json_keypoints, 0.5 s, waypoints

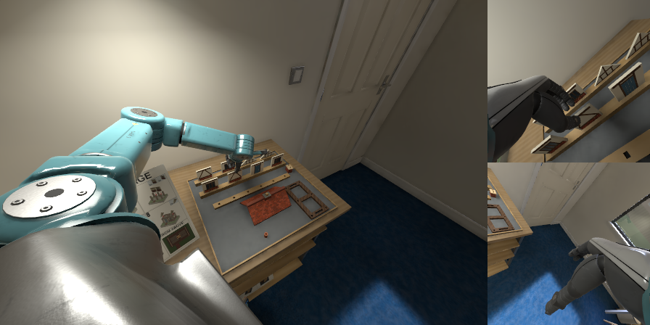R 429 -200 308, 0 0 -100, 100 0 0, 96, tips 15 -12 123, 21 106 124, 4 106 125. L 475 457 109, 1 4 -100, -32 -95 -4, 22, tips 15 -28 124, 21 -65 125, 4 -66 125. Base. Head 43 41. Camera 108 57 618, 55 51 -66, 68 -73 0
{"right": {"points": [428.6, -199.8, 428.5, 370.6, -199.8, 308.5, 486.6, -199.8, 308.5], "thumb": [15.0, -12.0, 123.1], "index": [21.2, 105.6, 124.3], "middle": [4.0, 106.3, 125.3]}, "left": {"points": [473.9, 451.7, 228.9, 468.3, 436.7, 108.1, 481.7, 476.5, 109.9], "thumb": [15.0, -28.3, 124.1], "index": [20.9, -65.1, 125.1], "middle": [4.0, -65.7, 125.1]}, "base": [0.0, 0.0, 0.000], "head": [0.751, 0.722]}

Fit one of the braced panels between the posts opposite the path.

{"left": {"points": [474.3, 451.8, 174.4, 468.8, 437.0, 53.6, 482.4, 476.5, 55.4], "thumb": [15.1, -28.2, 124.1], "index": [20.9, -65.5, 125.0], "middle": [4.2, -65.5, 125.1]}, "head": [0.749, 0.722]}
